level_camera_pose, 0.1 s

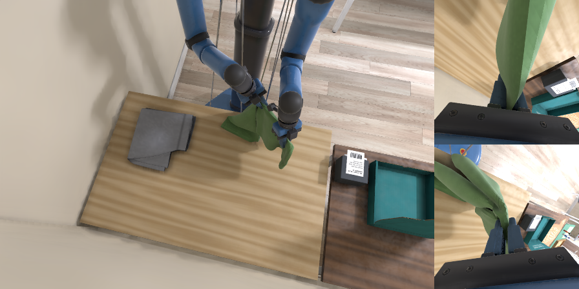R 164 983 517, 53 85 -4, 79 -48 37, 12. L 243 1003 355, 9 96 -28, 91 3 41, 9. Base. Camera 1280, -2 94 33, 100 2 0
R541746379553585496579452537012 L561751339509596472591503541009 B500500500

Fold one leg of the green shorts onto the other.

R541746379554584496579451537006 L561751339509596472591503541008
